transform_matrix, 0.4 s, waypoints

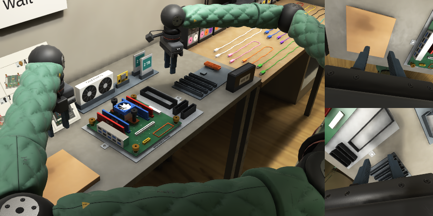R 767 -221 131, 1 0 -100, 87 -49 1, 40. L 758 336 174, 0 -1 -100, -6 -100 1, 42. Camera 50 830 823, 47 -67 -57, -80 -60 3
right matrix: 0.486 0.874 0.006 0.767 0.874 -0.486 0.000 -0.221 0.003 0.005 -1.000 0.131; gripper: 0.040
left matrix: 0.998 -0.062 -0.003 0.758 -0.062 -0.998 -0.005 0.336 -0.003 0.005 -1.000 0.174; gripper: 0.042

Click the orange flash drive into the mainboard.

right matrix: -0.046 0.999 0.001 0.760 0.999 0.046 0.001 -0.307 0.001 0.001 -1.000 0.127
left matrix: 0.998 -0.062 -0.003 0.758 -0.062 -0.998 -0.005 0.335 -0.003 0.005 -1.000 0.175
